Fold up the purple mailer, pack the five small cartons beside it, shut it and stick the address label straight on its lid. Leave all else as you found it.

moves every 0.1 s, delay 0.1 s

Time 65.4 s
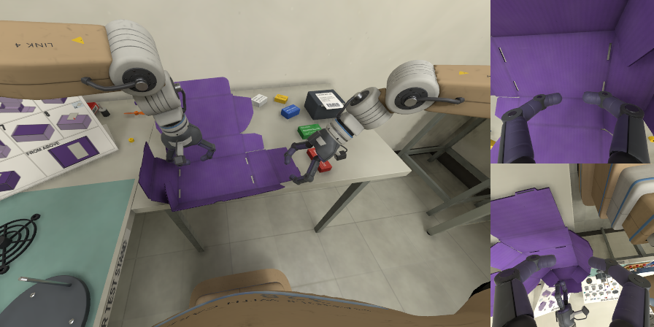C550 R529601323437577485507487401046t500469630i500531631e613530296 L464606331502599514403505477029t500523630i500477630e425521289 E491550

L500533499502500503500
L499521498501500501500
L499512499
L499506499
L499508499t500501501i500499501
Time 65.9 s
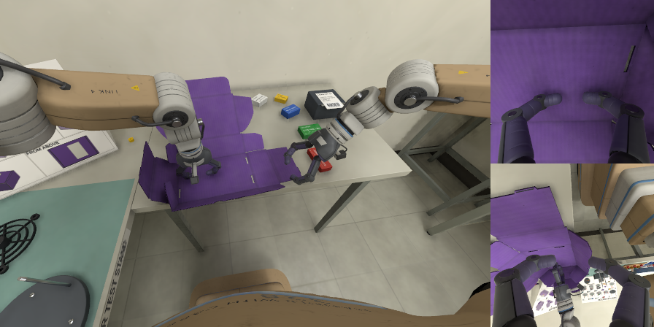C550 R529601323437577485507487401046t500469630i500531631e613529296 L464619332497599516403500477029t500523629i500478629e428528290 E491550

hold
L499507498
Lt500499501i500502501
Lt500497501i500505500
Lt500496500i500507499
hold
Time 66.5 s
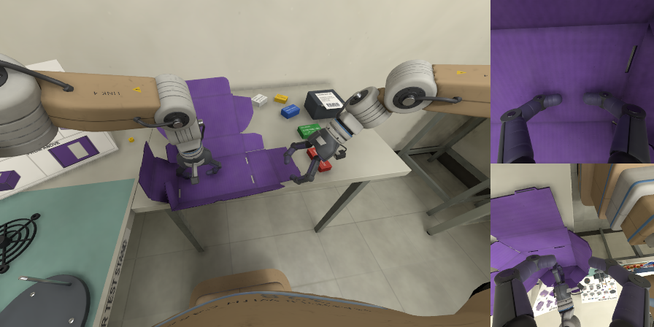C550 R529601323437577485507487401046t500469630i500531631e613530297 L463620332496599516403500477026t500522627i500480628e428528290 E491550

R504506499502500501500 Lt500497502i500502501
R512519500506500504500 Lt500499503i500499502
R513529499508499506500 Lt500500503i500497502
R507535498509500507500 Lt500501503i500496503
R493529497508500506500 Li500495503
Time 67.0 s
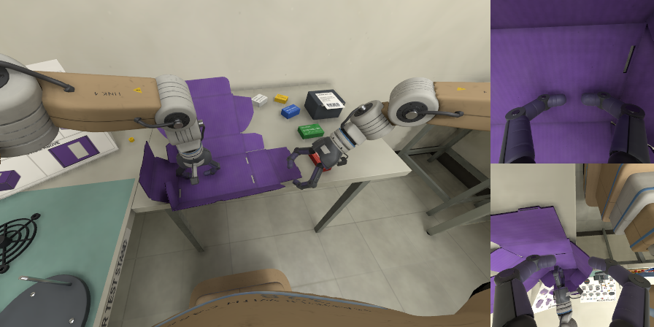C550 R533610323433573491508496400046t500469630i500531631e618537293 L463620332496599516403499477020t500521626i500484627e428528290 E491550

R478515496 Lt500502503
R468505495
R465501495 Li500494503
R475496500e483500514
R490489510e490493508
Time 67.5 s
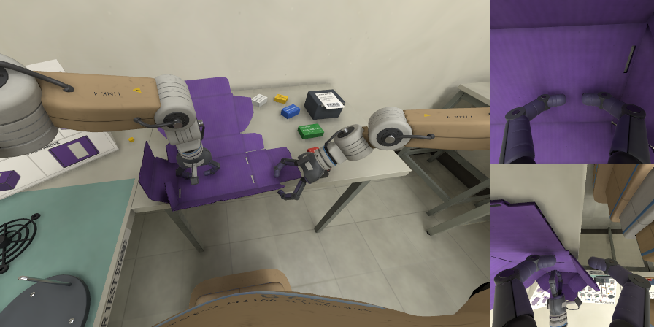C550 R520617322430571494509501400046t500469630i500531631e611541298 L463620332496599516403500477021t500521626i500484627e428528290 E491550

R497483518502500500500e494491504
R494482522504500501500e492492505
R488483521507500502500i500497499e491495506
R484484517510501502500t500505499i500488496e492496506
R480485512510501502500t500511497i500480492
